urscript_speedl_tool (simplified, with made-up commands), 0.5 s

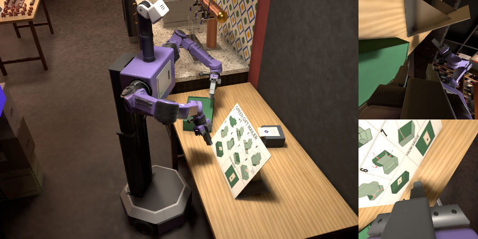R 129 1134 1217, 36 89 -27, -60 0 -80, 0. L 169 1086 1592, -19 42 -89, -1 -91 -43, 47. Base. Camera 1279, -2 62 78, 100 3 0

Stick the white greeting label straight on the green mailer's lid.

right: speedl(in_tool([0.000, 0.000, 0.000, 0.00, 0.00, 0.00]), a=5)
right: rq_move(255)
left: speedl(in_tool([0.184, -0.008, -0.035, -0.47, 0.42, -0.26]), a=5)
left: rq_move(127)
set_base([0.000, 0.000, 0.000])
